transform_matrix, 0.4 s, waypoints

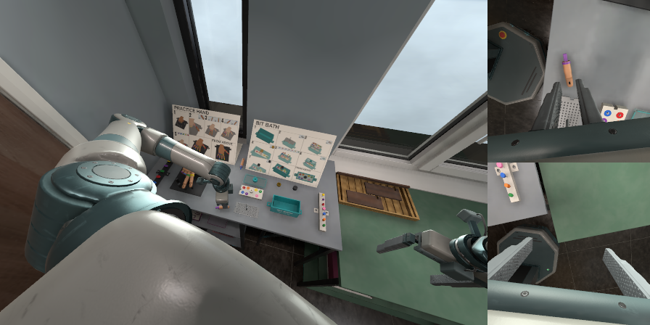R 445 -321 244, 1 0 -100, 0 -100 0, 128. L 335 311 60, 0 0 -100, 78 63 0, 27. Base. Head 35 52. Camera 116 43 815, 50 35 -79, 58 -82 0
right matrix: 1.000 0.000 0.008 0.445 0.000 -1.000 -0.001 -0.321 0.008 0.001 -1.000 0.244; gripper: 0.128
left matrix: -0.629 0.777 -0.005 0.335 0.777 0.629 0.003 0.311 0.005 -0.002 -1.000 0.060; gripper: 0.027
base: 0.000 0.000 0.000
head: 0.614 0.909

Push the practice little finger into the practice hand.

right matrix: 1.000 0.000 0.009 0.445 0.000 -1.000 -0.002 -0.321 0.009 0.002 -1.000 0.244
left matrix: -0.634 0.773 -0.004 0.336 0.773 0.634 0.002 0.311 0.004 -0.002 -1.000 0.015
